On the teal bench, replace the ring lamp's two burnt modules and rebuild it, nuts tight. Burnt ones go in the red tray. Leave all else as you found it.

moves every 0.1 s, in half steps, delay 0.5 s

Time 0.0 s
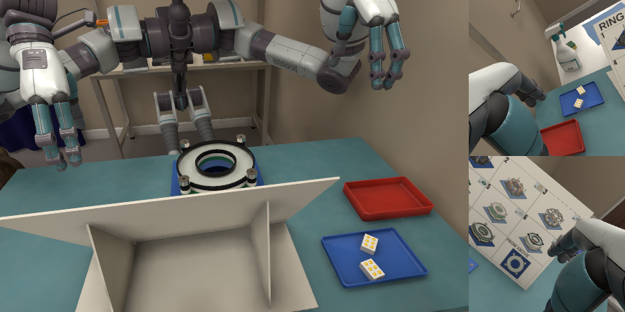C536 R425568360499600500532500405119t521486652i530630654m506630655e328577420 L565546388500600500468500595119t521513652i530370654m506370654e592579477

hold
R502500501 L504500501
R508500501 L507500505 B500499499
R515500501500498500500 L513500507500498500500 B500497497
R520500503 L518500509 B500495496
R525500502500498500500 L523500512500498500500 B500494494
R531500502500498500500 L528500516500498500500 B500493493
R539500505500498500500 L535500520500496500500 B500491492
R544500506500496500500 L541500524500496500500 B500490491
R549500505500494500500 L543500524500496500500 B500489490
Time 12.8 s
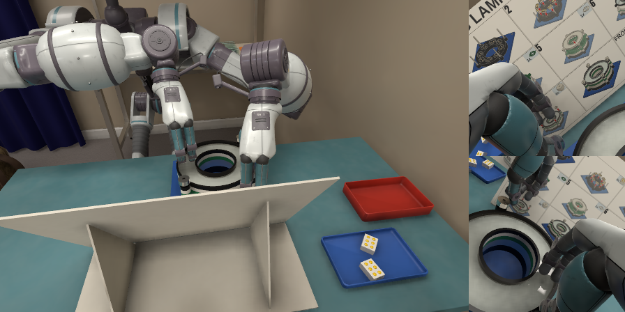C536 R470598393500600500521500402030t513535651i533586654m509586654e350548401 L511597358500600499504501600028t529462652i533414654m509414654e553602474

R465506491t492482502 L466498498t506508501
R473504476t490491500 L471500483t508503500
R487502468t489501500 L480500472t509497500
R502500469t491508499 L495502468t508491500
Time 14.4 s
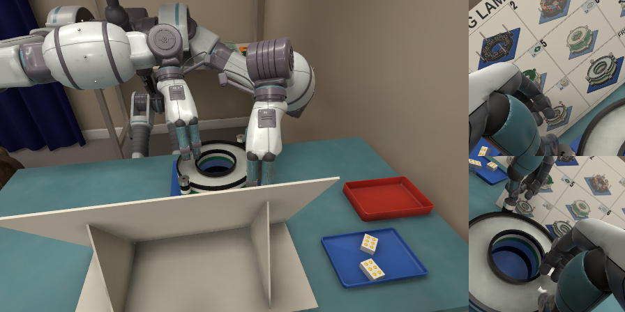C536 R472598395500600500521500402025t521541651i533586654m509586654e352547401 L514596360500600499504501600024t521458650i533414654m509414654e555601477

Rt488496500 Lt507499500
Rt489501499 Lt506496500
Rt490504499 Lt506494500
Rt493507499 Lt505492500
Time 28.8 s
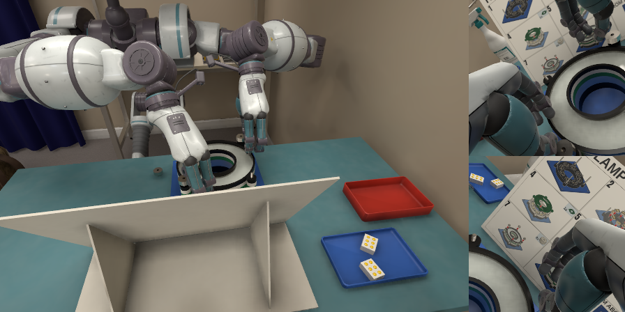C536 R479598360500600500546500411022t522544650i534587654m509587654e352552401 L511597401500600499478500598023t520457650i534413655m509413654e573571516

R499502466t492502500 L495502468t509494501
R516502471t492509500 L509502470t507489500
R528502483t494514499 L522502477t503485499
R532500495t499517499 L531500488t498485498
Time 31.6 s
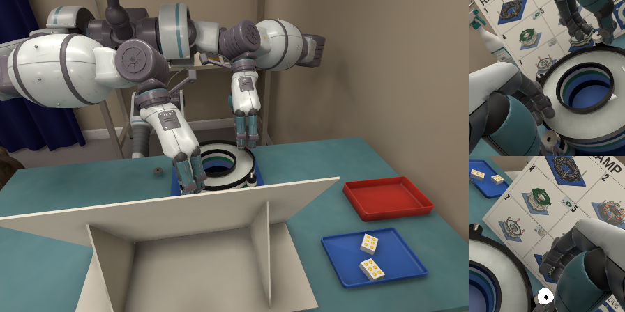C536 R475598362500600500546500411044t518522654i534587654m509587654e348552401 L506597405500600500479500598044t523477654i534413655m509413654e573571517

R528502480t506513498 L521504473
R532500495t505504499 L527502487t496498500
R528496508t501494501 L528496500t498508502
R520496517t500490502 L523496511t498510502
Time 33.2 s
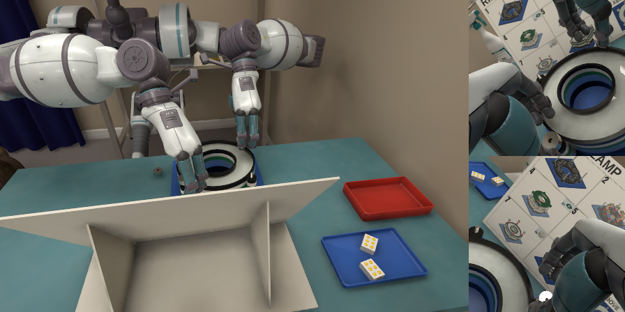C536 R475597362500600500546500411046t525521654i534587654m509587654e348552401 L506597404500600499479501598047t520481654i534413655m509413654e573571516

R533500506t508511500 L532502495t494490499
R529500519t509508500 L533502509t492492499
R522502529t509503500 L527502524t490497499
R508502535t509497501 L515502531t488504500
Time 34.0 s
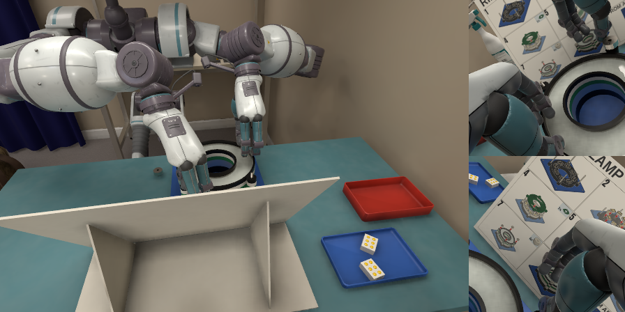C536 R478597355500600500546501411030t515536652i534587654m509587654e353552401 L509597397500600500478500598030t530463652i534413655m509413654e571578510

R474504481t495495500 L469502489
R483504469t494500500 L477502478t507502501
R495502465t494506499 L488502469t509496501
R509504467t494512499 L504504467t508491500
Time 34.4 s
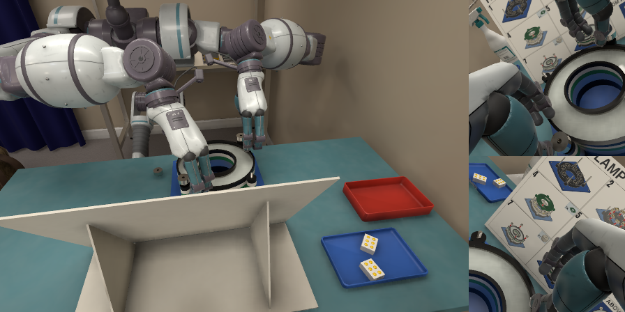C536 R478597362500600500546500411034t529532653i534587654m509587654e351552401 L510597404500600499479501598034t513467652i534413655m509413654e574569518

R524504476t498515498 L519504471t505486500
R534504491t502514499 L528504483t500486499
R534500508t504509499 L532502498t496490499
R527500521t505504500 L530502512t493495499
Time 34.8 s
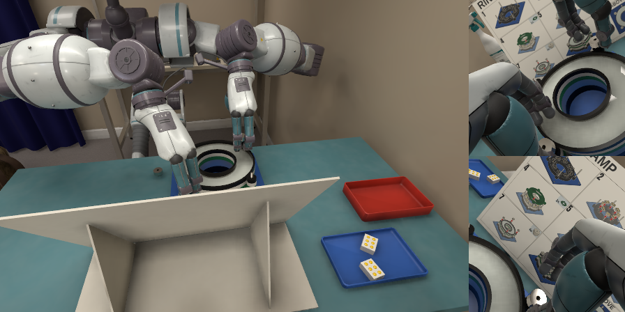C536 R473597359500600500546500411051t524516654i534587654m509587654e347552401 L504596402500600499479501598050t517484654i534413655m509413654e572578511

R516500529t505500500 L522500524t492502500
R502500530t504497501 L509502531t492507501
R488500527t502495501 L495502531t495510501
R474500527t499498501i500498500m500497500 L481502534t501503502i500504500m500503501
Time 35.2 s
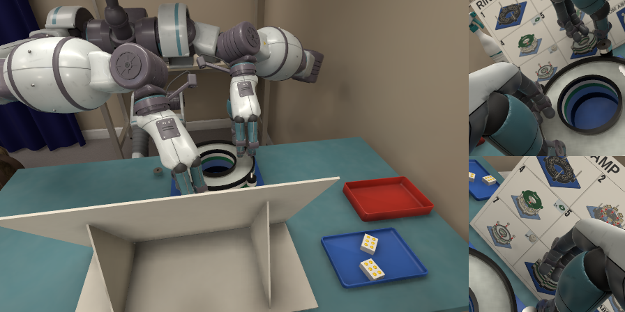C536 R476598354499600501546501411036t517531652i534587654m509587654e350552401 L506597396500600500478500598038t529471654i534413655m509413654e570582506

R459500528t497502501i500494500m500494500 L470500540t504498501i500507500m500506501
R461500520t495506501i500491500m500491500 L467500534i500510500m500509500
R476500507t496497500i500489500m500489500 L480500517t505498500i500506500
Rt498500499i500502500m500501500 Li500506500m500506500
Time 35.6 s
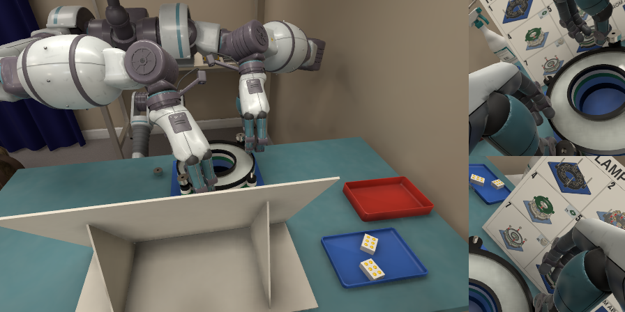C536 R480598360500600500546500411030t524536652i534587654m509587654e353552401 L511597401500600500479500598030t519463652i534413655m509413654e573574515

Rt500504498i499503499m500503499 Li500504500m500505500
Rt500511498i499499499m500499499 Lt501494499i500503499m500502499
Rt501512498 Lt501488497i499504498m500503498
Rt501512498i500495499m500495499 Lt501484496i499506498m499505497
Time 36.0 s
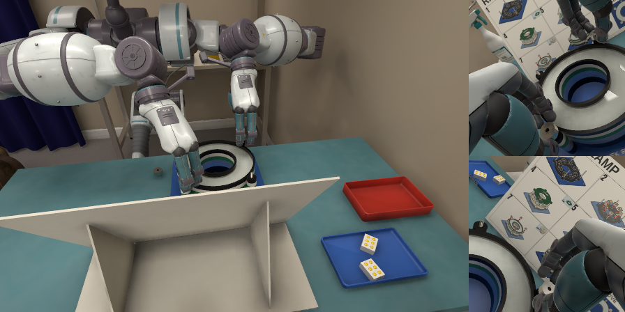C536 R473597366500600499546500411022t522537654i534580654m509580654e346552401 L505597408500600499479501598024t520464653i534421655m509420655e574565521

Rt501512498i500497500m500496499
Rt501512497i500496499m499495498 Lt501488497i499507498
Rt501513496 Li498508498
R500502497 Lt501493498i499506498m500503499
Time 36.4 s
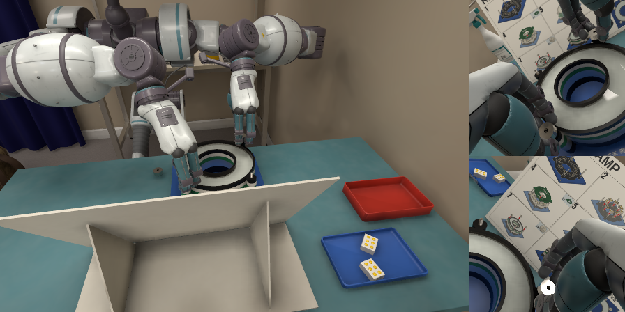C536 R473598366500600500546500411021t521537653i533579654m509579653e345552401 L506597408500600499479500598019t522464653i534425655m509424654e574564521

R500502497500484500500 L501500499500486500500
R501500496500456500500 L501500499500458500500e486584437
R500498494500440500500m500495498e469510501 L500498497501440499500t501490498m500504499
R500498494500448497500e473490502 L499498496501448499500t500489498i498507498
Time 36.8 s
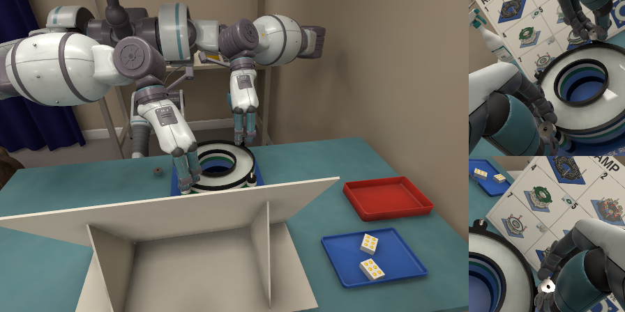C536 R473597366500600500546500411017t521539653i533576654m509578654e345552401 L506597408500600499479500598016t521461653i534425655m508425654e574564521

R500496494500466497500e477482503 L499498499501466499500t501487497m500505498
R501496496500478497500e490486502 L500498500500476497500m500504498
R503498497501480499500m500497499e493486502 L500500500500480497500
R501498496500480500500t500513497e496484501 L499500499501480499500
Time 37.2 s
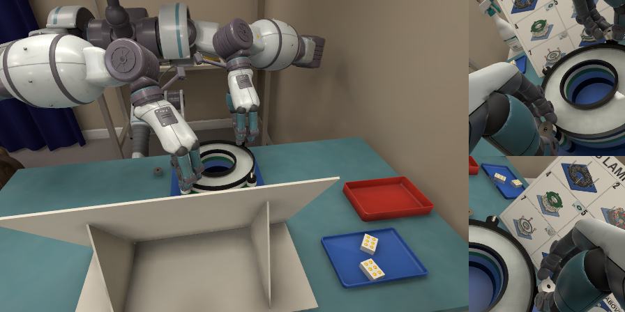C536 R473598366499600500564501423017t522539653i533575653m508578654e343553401 L506597408499600499460500592017t522462653i534425654m508425654e573572516

R501498496499480499500e496488501 L499500499501480499500e488506463
R503498497500480497500 L500500497501480499500e501474479
R501498496501480499500 L499498499501480499500e508448486
R503498494501480499500 L501498499500480500500e507440487
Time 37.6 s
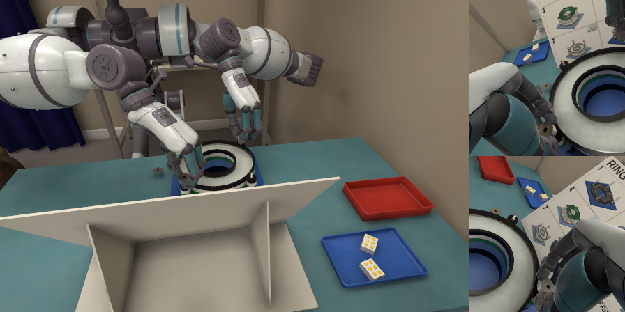C536 R472597366499600500581500441017t522539653i533575653m508577653e338550401 L506596408499600499438501578016t521462653i533425654m508425654e569584503

R503490497500486500500t500514496i499497499m500495498 L503494500500486500500e507448493
R503474497499496499500 L503482500501494501500e506460497
R487462496499514499500 L510476501501502501500e507468513
R465462494500534500500 L524478504500510500500t502489497m500504499
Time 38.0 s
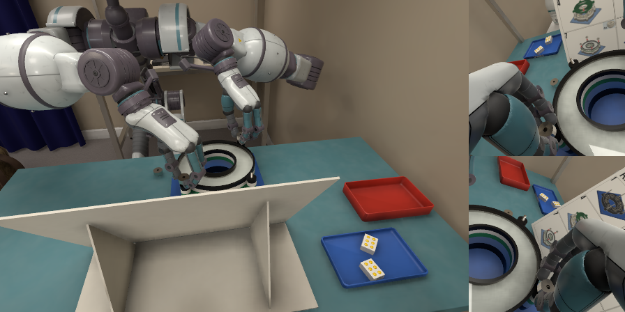C536 R472597366499600500589500454017t522539653i533575653m508577654e337548402 L505596408500600499427501568016t521462653i533425655m508425654e568585497

R445474494500548500500 L541488506500518500500t501492498i499505498m500502499
R435490495500552500500 L560500508499526501500t501491498i499506498
R436512494500552500500 L568518507499528501500t501490497m500503499
R448536494500550500500 L565536507499530501500t501488497i499507498m500504499
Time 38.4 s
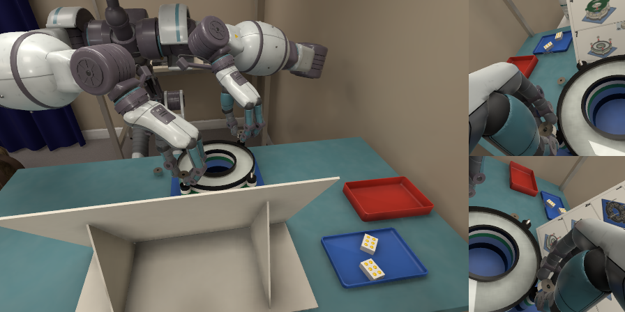C536 R472594365500600500592500460016t521540653i533576653m508578654e338549401 L506594408500600500421500562016t521461653i533425655m509425654e569574495

R462554494500550500500 L551552505499530501500i499508498m500505499
R474564495500552503500 L535564504497530500500m500505498
R486570497500552503500 L523570502497528500500t502488497
R492572500500552503500 L514570503499528501500
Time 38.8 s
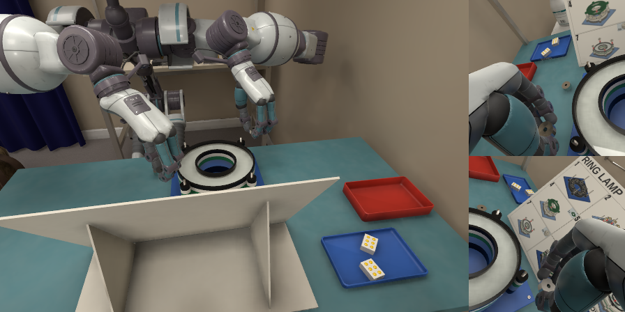C536 R460590364500600500572500430016t521540653i533576654m508578654e329541404 L516592409500600500432500573017t521462653i533425654m509424654e573566509

R494570500500548503500 L507562501499522501500
R500564500499542501500 L503546500499514501500
R501554501499530501500 L500532500499508501500
R501536501t500511497e517510497 L500520500t502488497
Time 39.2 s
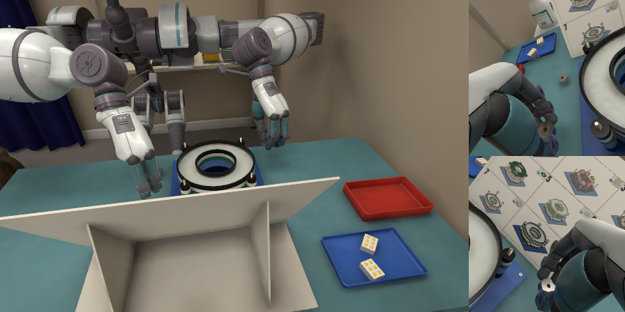C536 R452601363500600500540500408016t521540653i533576654m508578654e325542404 L525604410501600500449500586016t521461653i534425655m509425654e574554530

R500518500500504503500t500505499i500498500m500497499 L499510501t501494499i499504499m500502500
R500506500501502501500t501500500i500501500m500500501 L499504501497502500500t499500500i500499500m500499500
R501500501t500499500m500501500 Lt500501500
L500500500500502500500i500499500
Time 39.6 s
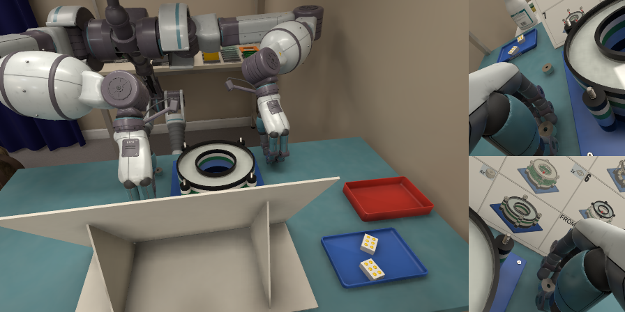C536 R451616363501600500507500400016t521540653i533576654m508578654e333547402 L527616410500600500462500592016t521461653i534425655m509425654e574550535

Rt500499500i500501500m500501499 Lt500501500i500499500m500499500
Rt500499500i500502500m500502500 Lt500501500i500499500m500498500
Rt500494500i500506500m500506500 Lt500505500i500494500m500494500
R500500500t500490500i500511500m500510500 Lt500510500i500490500m500491500
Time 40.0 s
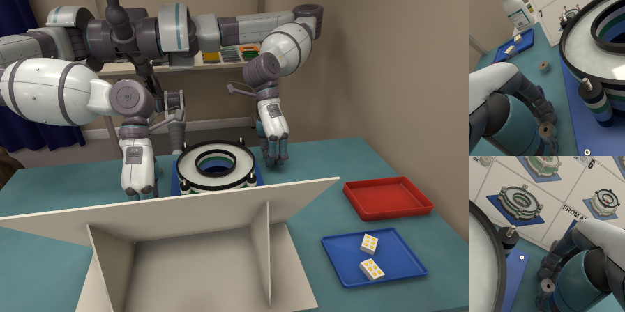C536 R451619363500600500503500400018t522539653i534577654m508579655e336549402 L527618410500600499463501593018t521462653i534424655m509424654e574549536

Rt500491500i500509501m500507500 Lt501511499i500490499m500490500
R497502500i500505501 Lt501506500i500494500
Lt500501500
Rt500499500m501500500
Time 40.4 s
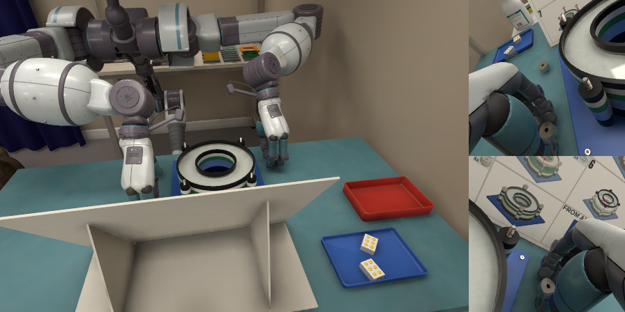C536 R451619363500600501503501400022t521538653i534579654m508581654e336549402 L527618410500600499464501593021t521464653i534422655m509422654e574549536

Lt500499500
hold
R500492500t500498500i500502500m500502500 L500498500
R501466501497500500500t500494500i500505500m500506500 L500486500
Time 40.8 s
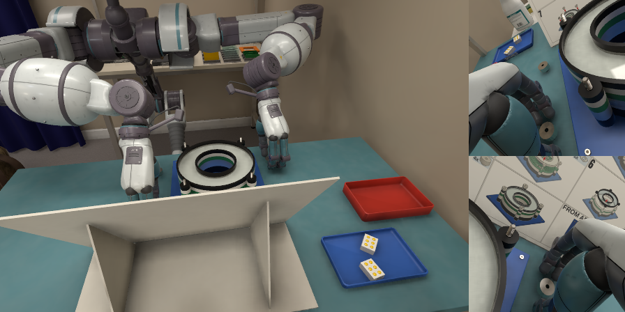C536 R451619363500600500503500400040t521528653i534589655m508589654e336549402 L527618410500600499464501593041t521474653i534412654m509412654e574549536

R504436504t500491500i500509500m500509500 L503474497
R512414517496496499500t500489500i500510500m500510500 L514468491
R523410531494494500500t500489500i500511500m500510500 L527468484e501510501
R540424550494496500500 L536468480500498500500e500508497
R558446567494496500500 L539468477e500502494
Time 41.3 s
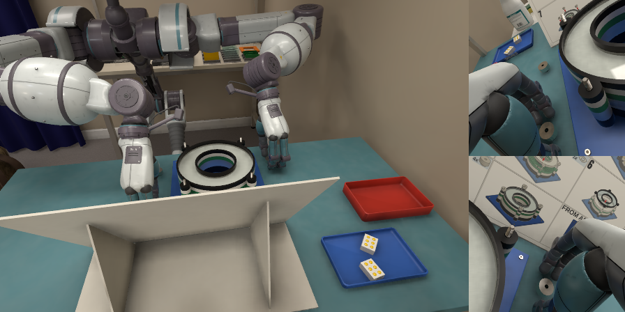C536 R451619363500600501503501400041t521527653i534589655m509589654e335549402 L527618410500600499464501593041t521473653i534412655m509411654e574549536

R565472577494494500500 L541472475e501506493
R566488581494494500500 L541470475
R569498584494496500500 L541470475
R568500585494496500500 L539474477
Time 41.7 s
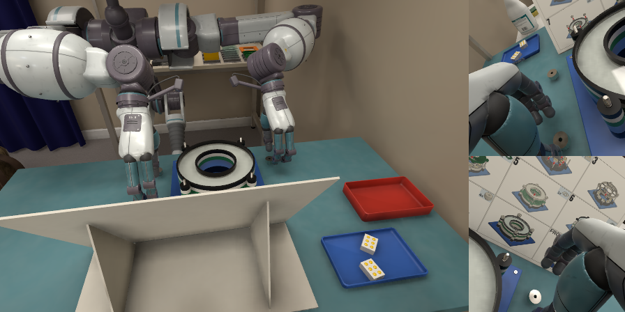C536 R454600367500600496506496400067t521515653i534602655m509602654e336540403 L531611408500600499464501593041t521473653i534412655m509411654e574549536

R569500584494496500500 L538474478500498500500
R565500580494496500500 L534476480
R553504566497496500500 L528480483
R538510547497496500500 L520486488
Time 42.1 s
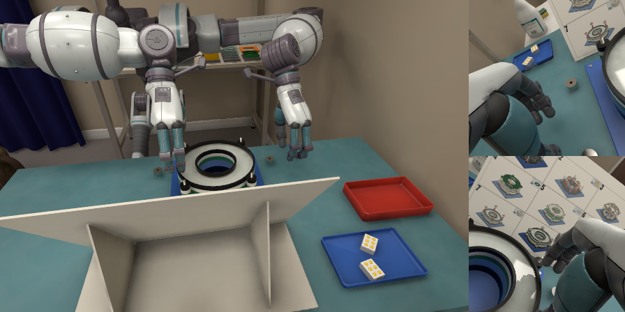C536 R466594382501600492509492401071t521512653i534604655m509604654e348534403 L538605403500600499463500593041t521473653i534412655m509411654e574551535

R517508522 L508492494
hold
L499500499
R500500500
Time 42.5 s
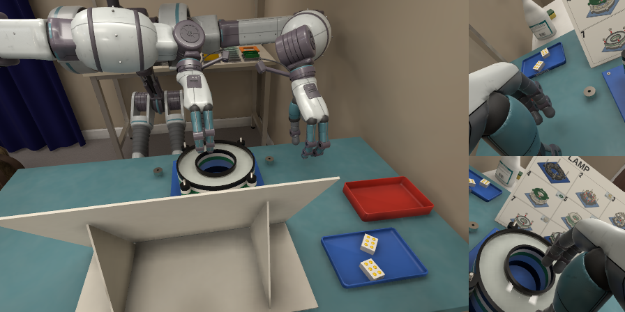C536 R483594401501599487512487402071t521512653i534604655m509604654e365532405 L547599398499600500462500593041t521473653i534412655m509411654e574552532

Li499499500
Lt500505501i498493501m500506497
Lt500518502i495479502m498523482
Lt500531501i495467500m499532461
